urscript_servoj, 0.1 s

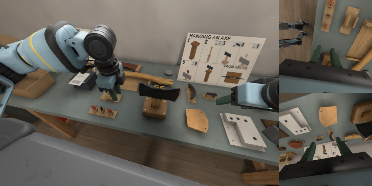R joints 126 58 -84 137 78 -90 76, 434 -222 218, 49 1 -87, -3 100 -1, 64. L joints 115 46 -80 120 96 -98 -12, 416 182 165, 1 -1 -100, 100 4 1, 29. Torso joints 435. Base. Head 15 48. Camera 174 20 484, 64 17 -75, 25 -97 0
servoj([2.2008, 1.0150, -1.4687, 2.3829, 1.3669, -1.5717, 1.3297]) # right
rq_move(107) # right
servoj([2.0044, 0.7982, -1.3948, 2.1021, 1.6772, -1.7135, -0.2171]) # left
rq_move(188) # left
set_torso([0.435])
set_base([0.000, 0.000, 0.0000])
set_head([0.2544, 0.8432])

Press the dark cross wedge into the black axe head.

servoj([2.2022, 1.0139, -1.4683, 2.3826, 1.3677, -1.5734, 1.3305]) # right
servoj([1.9574, 0.9364, -1.4130, 2.1719, 1.6398, -1.6878, -0.2947]) # left
